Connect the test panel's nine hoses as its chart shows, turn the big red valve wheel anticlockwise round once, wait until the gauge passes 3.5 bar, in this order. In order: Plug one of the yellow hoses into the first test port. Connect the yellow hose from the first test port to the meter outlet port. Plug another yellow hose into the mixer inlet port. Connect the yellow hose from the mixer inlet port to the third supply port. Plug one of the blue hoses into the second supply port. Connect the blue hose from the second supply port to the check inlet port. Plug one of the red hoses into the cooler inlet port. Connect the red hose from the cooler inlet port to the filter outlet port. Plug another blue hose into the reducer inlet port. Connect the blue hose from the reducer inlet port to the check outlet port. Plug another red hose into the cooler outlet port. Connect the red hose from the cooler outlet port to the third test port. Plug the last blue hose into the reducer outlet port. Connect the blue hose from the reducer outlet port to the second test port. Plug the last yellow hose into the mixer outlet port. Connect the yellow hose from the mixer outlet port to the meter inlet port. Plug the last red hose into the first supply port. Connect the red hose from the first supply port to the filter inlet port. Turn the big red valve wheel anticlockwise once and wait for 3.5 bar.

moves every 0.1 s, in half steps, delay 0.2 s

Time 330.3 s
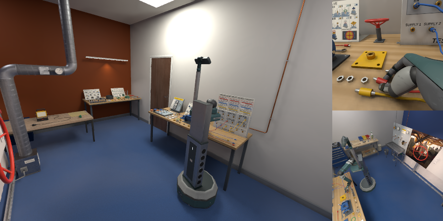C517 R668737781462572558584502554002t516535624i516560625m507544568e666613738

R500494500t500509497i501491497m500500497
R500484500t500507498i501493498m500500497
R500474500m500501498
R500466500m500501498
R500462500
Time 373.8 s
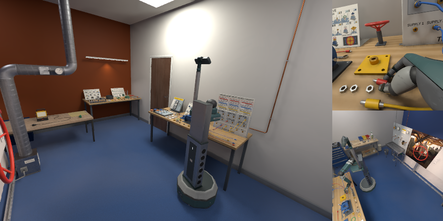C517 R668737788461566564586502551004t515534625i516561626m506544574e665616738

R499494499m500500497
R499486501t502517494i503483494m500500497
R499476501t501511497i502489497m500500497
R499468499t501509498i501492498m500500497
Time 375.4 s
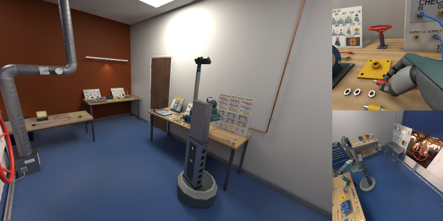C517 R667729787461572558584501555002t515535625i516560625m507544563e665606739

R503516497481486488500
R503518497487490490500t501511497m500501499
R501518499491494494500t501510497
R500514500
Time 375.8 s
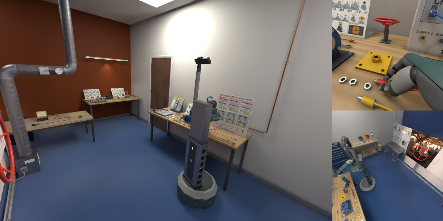C517 R668733786464582544578501562002t515535625i516560625m507545563e665603739

R500508500t501509497
Rt501509497
Rt501511497i502489497
R500504500t501513496i502488496
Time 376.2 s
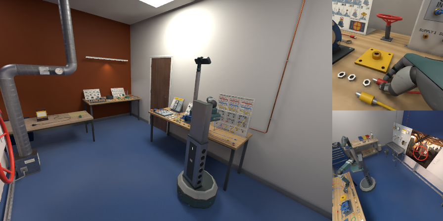C517 R668736786464584541577502564001t516536624i516559625m507545562e665605739

Rt501515495i502486495
Rt500508497i501492497
R500506500t500501500i500499500
Rt500498500i500502500
R499508499t500496500i500505500
Rt500496500i500505500
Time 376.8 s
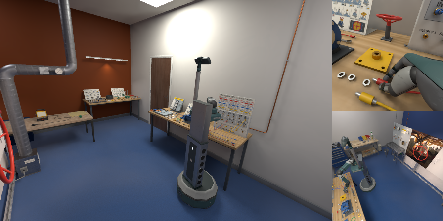C517 R668736786464584541577502564002t516535625i516559625m507545562e666605739

hold
hold
Rt499498500i499502500
Ri499502500
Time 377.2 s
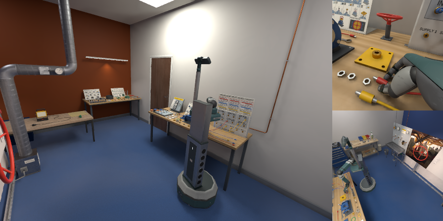C517 R668737786464584541577502564008t516531625i516563625m507545562e665606739

Rt500499500
hold
hold
hold
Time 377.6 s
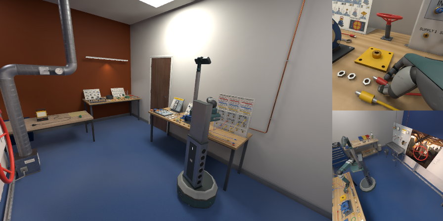C517 R668737786464584541577502564009t516530624i516564625m507545562e665606739

hold
Rt499502500i499502501m500499503
Rt499505500i500497501m500498512
R499502501500500500500
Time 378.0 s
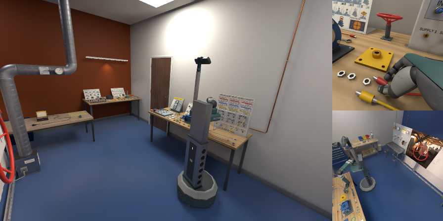C517 R668737786464584541577502564010t516530624i516564625m507545562e665606739

Rt499505500i500495500
Rt500501499i500497499
R499502501t500508497i501491497m500500499
Rt502515494i503484494m500500497
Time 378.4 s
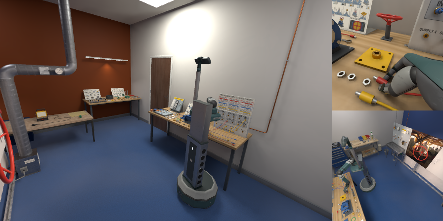C517 R668737786464584541577502564004t515533625i515562626m507543574e665606739

Rt502520493i503480493
Rt502517494i503483494m500500497
R499496499t501511497i502489497m500500497
R500490500t501513496i502487496m500500497
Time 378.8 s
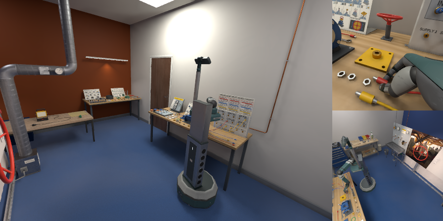C517 R668737786464584541577502564002t515535624i516560625m507543571e665606739

R500478500t501508498i501492498m500500497
R500470500i501492497m500500497
R500464500m500500497
R499464501m500500497
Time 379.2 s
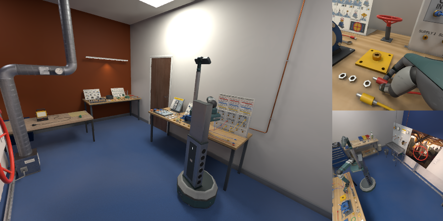C517 R668734786464584541577502564003t515534624i516560626m507544568e665604739

R500478500
Rm500501497
hold
hold
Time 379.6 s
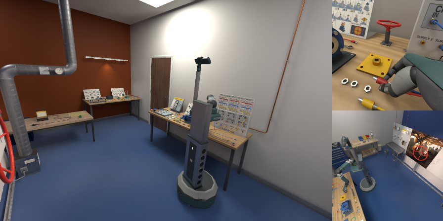C517 R668728786464584541577502564003t515534624i516560625m507544564e665597739

R499484501
R500468500
R506452497500504503500
R515440495499508507500
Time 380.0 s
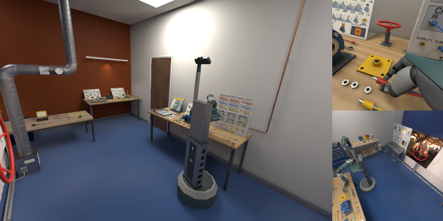C517 R668725786464584541577502564003t515534624i516560625m507545563e665596739

R534430494497520514500
R552424489498532523500t502509497
R565424485499540527500t502510497i501491498
R569428483499542527500t503512496i502489497
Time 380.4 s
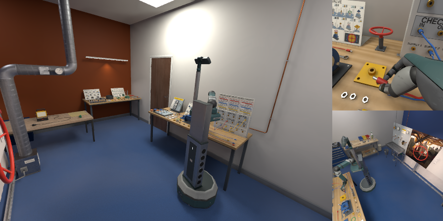C517 R673712785462581544583509554003t515534624i516560625m507545563e667583736

R570434485499542527500t502514496i502487496
R569438486499544527500t502516495i502485495
R569444483499544527500t502517494i503483494
R569448483499544527500t502519493i503481493
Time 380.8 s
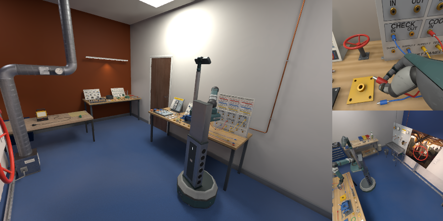C517 R688696782462574556593528526003t516535624i516560626m507545563e674567728

R570452485500544525500
R572456483502544524500
R572456483502544524500
R569454483502544524500
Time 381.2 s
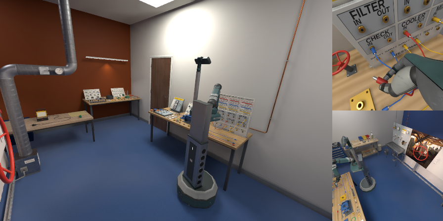C517 R703685780469566568588547495002t515535624i515560626m507545563e679556720

R569454483502544524500
R570454485500544523500
R571458487502542521500
R569464495502538518500
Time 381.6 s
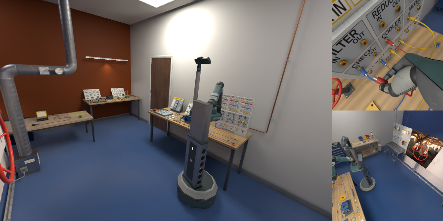C517 R718674777482561578572562468002t515535624i515560626m507545563e682548712

R560484507502526513500
R551502519500516506500
R536510521
R521508515500502500500t503516494i503483493
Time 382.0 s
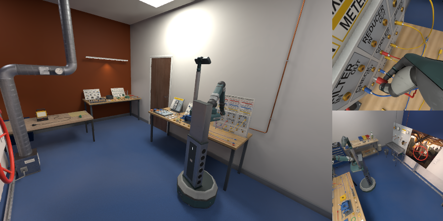C517 R732669778495558581554570453002t515535624i515560626m507545563e685546708

R511504505t503515495i503485494
Rt502509497i502491497
Rt501508498i501492498
hold
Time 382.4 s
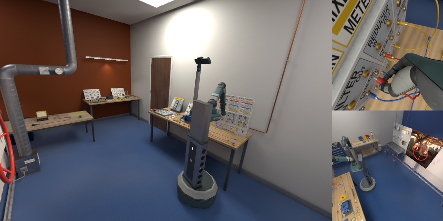C517 R736670780496558581553570452002t516535624i516560625m507545563e687550710

hold
hold
hold
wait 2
R501500501500498500500
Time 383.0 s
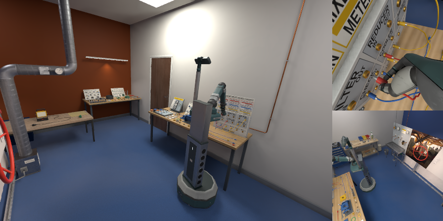C517 R736670780496558581553570452003t516535624i515561626m507545563e687550709

R504500504500496497500
R507502507499492496500
R510502507499492496500
R510500507500496497500
R509500506
